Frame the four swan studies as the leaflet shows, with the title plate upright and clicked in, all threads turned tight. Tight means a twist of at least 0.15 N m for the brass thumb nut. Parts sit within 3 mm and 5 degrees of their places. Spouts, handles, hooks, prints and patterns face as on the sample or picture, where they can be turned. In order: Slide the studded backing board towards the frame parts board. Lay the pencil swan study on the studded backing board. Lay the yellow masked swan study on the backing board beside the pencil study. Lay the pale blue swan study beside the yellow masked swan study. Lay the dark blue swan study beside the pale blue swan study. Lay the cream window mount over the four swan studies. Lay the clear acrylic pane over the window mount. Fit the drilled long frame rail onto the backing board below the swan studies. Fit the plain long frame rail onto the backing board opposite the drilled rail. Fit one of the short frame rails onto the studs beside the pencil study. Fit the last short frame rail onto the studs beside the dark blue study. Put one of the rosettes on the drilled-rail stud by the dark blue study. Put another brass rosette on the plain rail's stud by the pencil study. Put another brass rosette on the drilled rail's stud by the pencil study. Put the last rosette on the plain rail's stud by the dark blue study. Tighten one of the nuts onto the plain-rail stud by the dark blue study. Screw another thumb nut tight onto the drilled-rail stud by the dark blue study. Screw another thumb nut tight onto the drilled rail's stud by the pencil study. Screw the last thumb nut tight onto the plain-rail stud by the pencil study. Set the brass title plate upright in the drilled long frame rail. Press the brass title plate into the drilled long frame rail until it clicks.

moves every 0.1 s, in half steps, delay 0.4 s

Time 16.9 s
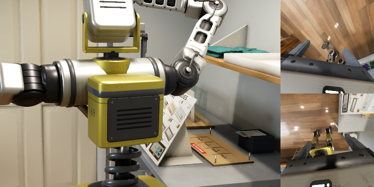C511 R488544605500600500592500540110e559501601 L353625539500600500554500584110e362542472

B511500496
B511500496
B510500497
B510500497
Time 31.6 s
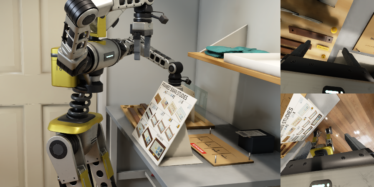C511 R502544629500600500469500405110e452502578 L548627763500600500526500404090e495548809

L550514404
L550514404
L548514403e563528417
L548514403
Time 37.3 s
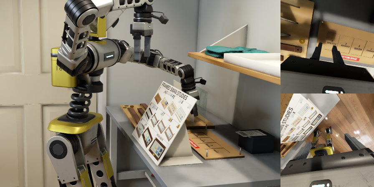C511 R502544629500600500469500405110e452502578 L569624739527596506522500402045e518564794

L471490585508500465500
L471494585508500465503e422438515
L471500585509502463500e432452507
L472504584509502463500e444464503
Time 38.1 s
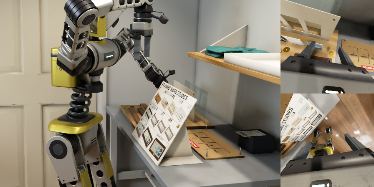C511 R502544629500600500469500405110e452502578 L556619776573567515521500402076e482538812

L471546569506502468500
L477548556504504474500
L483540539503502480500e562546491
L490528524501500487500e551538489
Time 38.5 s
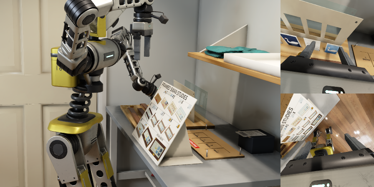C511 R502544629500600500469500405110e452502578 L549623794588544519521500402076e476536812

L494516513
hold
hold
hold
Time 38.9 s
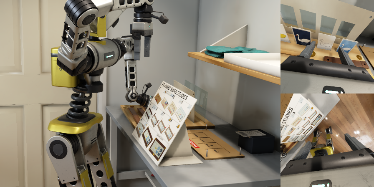C511 R502544629500600500469500405110e452502578 L544632805595527517518500402076e487546811

hold
L513504501
L526510504
L535512505502500501500
L538512507
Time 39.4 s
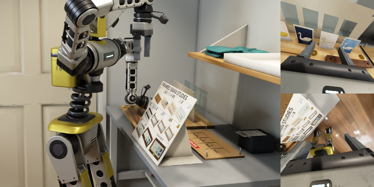C511 R502544629500600500469500405110e452502578 L544633806595526518519500402076e490548811

L532510506
L524506503
L512502503
hold
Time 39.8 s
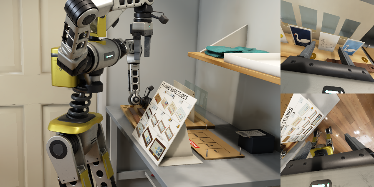C511 R502544629500600500469500405110e452502578 L549635807595526518519500402076e491550810

hold
L500500500500500500484
hold
hold
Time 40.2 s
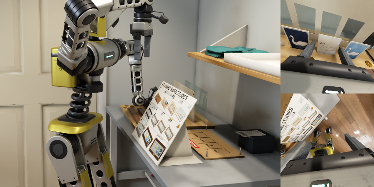C511 R502544629500600500469500405110e452502578 L554637808595526518519501402076e493552810

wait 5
L500484500500500500496
L498466499
L491456499
L484452495e472460504
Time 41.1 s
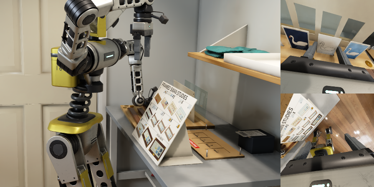C511 R502544629500600500469500405110e452502578 L554637808595526518519501402063e493552810

L476452485500500500500
L474454474500500504500
L495456455498500511500
L520462437497500517500
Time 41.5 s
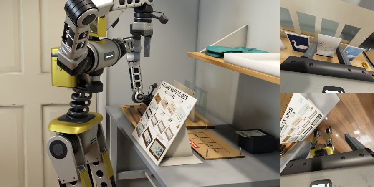C511 R502544629500600500469500405110e452502578 L553631808595526518519501402063e488546811

L536474423494500525500
L538486416493500531500
L536496416493500534500
L530502422492500535500
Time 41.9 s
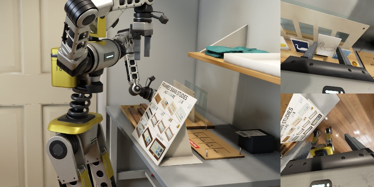C511 R502544629500600500469500405110e452502578 L549621802593530519519501402063e482536811

L525508429492498535500
L525510433492498535500
L523512437492500535500
L521512440492500535500
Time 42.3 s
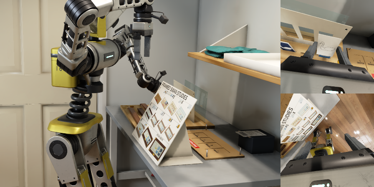C511 R502544629500600500469500405110e452502578 L557617785585550517520501402063e481534811

L520514442492498535500
L518516441493498538500
L517518442493498538500
L516518444492498535500
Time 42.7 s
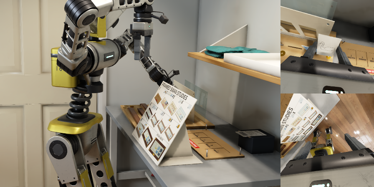C511 R502544629500600500469500405110e452502578 L563619770569571514520500402063e489540811

L515520446491500534500e560548464
L514520447491500534500
L514520447493498534500
L514524447492498535500
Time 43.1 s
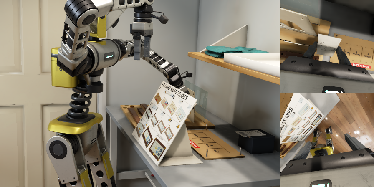C511 R502544629500600500469500405110e452502578 L567622757547588511521501402063e500553807

L514528450492500535500
L513530452492500532500
L511532455493498531500
L511532460495498527500
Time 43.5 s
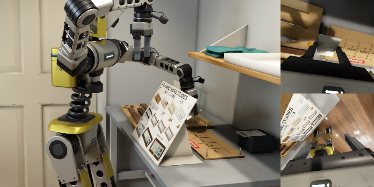C511 R502544629500600500469500405110e452502578 L570626745523597505522500402063e513563799

L509526470495500520500
L505518480496500514500
hold
hold
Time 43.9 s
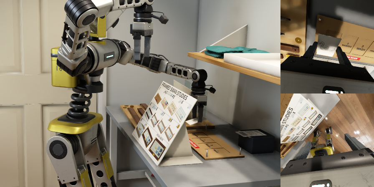C511 R502544629500600500469500405110e452502578 L573632735497600499522500403063e524571786

L500500500
hold
hold
hold
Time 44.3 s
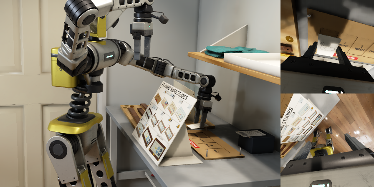C511 R502544629500600500469500405110e452502578 L574636730485599497523500403063e528574779

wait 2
L500518500499500502500
L500536500
L500546500
L500542500500500500500
L497532501
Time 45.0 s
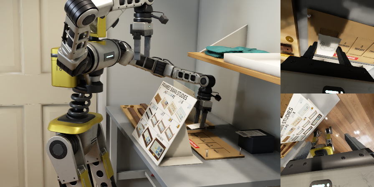C511 R502544629500600500469500405110e452502578 L574637730486599497523500403063e528574779

L498520499500500500500
hold
hold
hold
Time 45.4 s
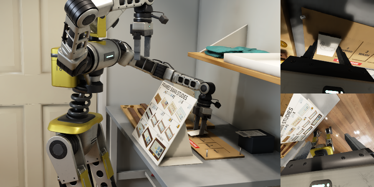C511 R502544629500600500469500405110e452502578 L574646730485599496523500403063e528578777

L500502500500500500500
hold
hold
L500500500500500500510
L500500500500500500509
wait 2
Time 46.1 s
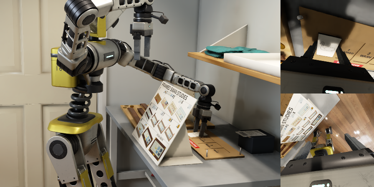C511 R502544629500600500469500405110e452502578 L574648730484599496522500403063e528579777

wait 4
L501478503
L502458508500500496500
L502454527501498484500
L502462546504496472500
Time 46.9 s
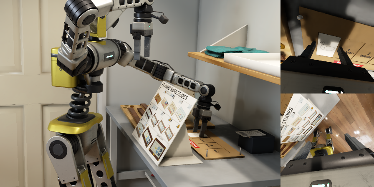C511 R502544629500600500469500405110e452502578 L574648730484599497522500403072e528579777

L498466556505494465500
L497470554504496463504
L496472552504496463500
L496472552506496464500
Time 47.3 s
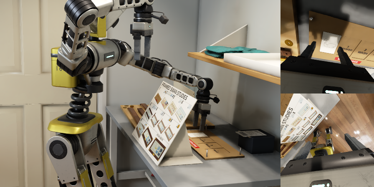C511 R502544629500600500469500405110e452502578 L574640734492600497523499403072e526575781

L495472549508496465500
L494472548508498465500
L491474549508498465500
L491474549508498465500
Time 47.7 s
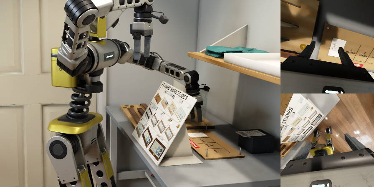C511 R502544629500600500469500405110e452502578 L574633746520598501526495404076e515568796

L491476549509498463500
L488476549509498463500
L484476552509500463500
L482478555509500463500
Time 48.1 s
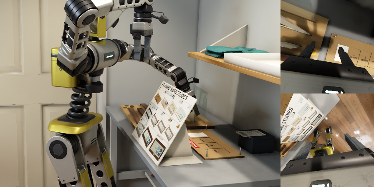C511 R502544629500600500469500405110e452502578 L572627756546589507527494404076e505558805

L480480558509500463500
L480480563509500463500
L475484571510500464500
L468488579510502464500
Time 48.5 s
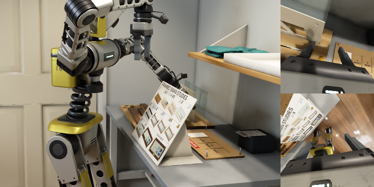C511 R502544629500600500469500405110e452502578 L569622767568572513525493404076e495547809

L464494588509502466500e475482503
L461500593510502469500
L458506594509504475500
L456512593505504480500
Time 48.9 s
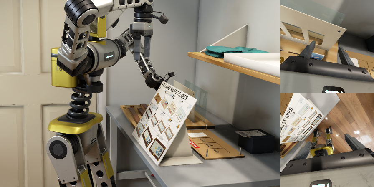C511 R502544629500600500469500405110e452502578 L563618782585551517524493403076e488538810

L460516595505502484500
L460522595505500489500
L460526595504500493500
L461530596504500498500
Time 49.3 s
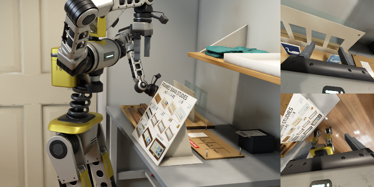C511 R502544629500600500469500405110e452502578 L554619802594531518520495402076e485535811

L461532596
L463534594503498502500
L464532588502498504500
L469530580502498504500
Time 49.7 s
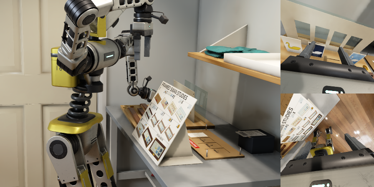C511 R502544629500600500469500405110e452502578 L546624823596523517518497402076e487538811

L478524562502498504500
L485516540
L492508521
hold
